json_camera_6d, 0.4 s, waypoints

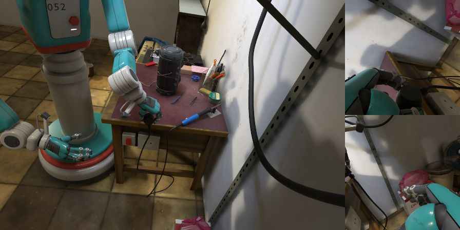R -263 84 584, 68 -5 73, 62 57 -54, 63, tips 10 -8 81, 14 69 82, 3 70 83, -8 70 80, -19 69 68. L -72 15 617, -18 59 79, -98 -13 -13, 27, tips 11 -10 82, 15 -47 83, 3 -47 83, -6 -29 37, -14 -27 34. Camera 928, 14 -76 -64
{"right": {"position": [-0.263, 0.084, 0.584], "rotation": [0.391, -0.821, -0.417, 0.623, 0.569, -0.537], "gripper": 0.063, "thumb": [0.010, -0.008, 0.081], "index": [0.014, 0.069, 0.082], "middle": [0.003, 0.070, 0.083], "ring": [-0.008, 0.070, 0.080], "little": [-0.019, 0.069, 0.068]}, "left": {"position": [-0.072, 0.015, 0.617], "rotation": [-0.028, 0.800, -0.599, -0.983, -0.130, -0.128], "gripper": 0.027, "thumb": [0.011, -0.010, 0.082], "index": [0.015, -0.047, 0.083], "middle": [0.003, -0.047, 0.083], "ring": [-0.006, -0.029, 0.037], "little": [-0.014, -0.027, 0.034]}}

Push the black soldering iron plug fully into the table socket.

{"right": {"position": [-0.262, 0.083, 0.585], "rotation": [0.398, -0.822, -0.408, 0.623, 0.569, -0.537], "gripper": 0.063, "thumb": [0.010, -0.008, 0.081], "index": [0.014, 0.069, 0.082], "middle": [0.003, 0.070, 0.083], "ring": [-0.008, 0.070, 0.080], "little": [-0.019, 0.069, 0.068]}, "left": {"position": [-0.076, 0.044, 0.639], "rotation": [-0.163, 0.850, -0.500, -0.964, -0.246, -0.103], "gripper": 0.013, "thumb": [0.011, -0.031, 0.077], "index": [0.014, -0.037, 0.080], "middle": [0.004, -0.036, 0.079], "ring": [-0.006, -0.028, 0.037], "little": [-0.014, -0.026, 0.035]}}
